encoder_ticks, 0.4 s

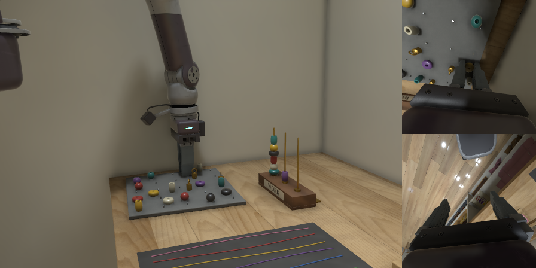R joints -13 7 35 119 0 19 13, 326 -126 221, 0 0 -100, 0 100 0, 94. L joints 80 61 25 78 0 18 -35, 134 594 21, 0 -1 -100, -70 71 -1, 20. Torso joints 814. Base. Camera 590 -124 291, -49 85 -21, 87 49 -4
1900,2131,2441,3405,2049,2263,2195,94,2956,2737,2328,2931,2050,2250,1645,20,814,0,0,2048

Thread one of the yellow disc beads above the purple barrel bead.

1901,2131,2441,3405,2050,2262,2193,94,2947,2686,2329,2966,2050,2265,1654,0,814,0,0,2048
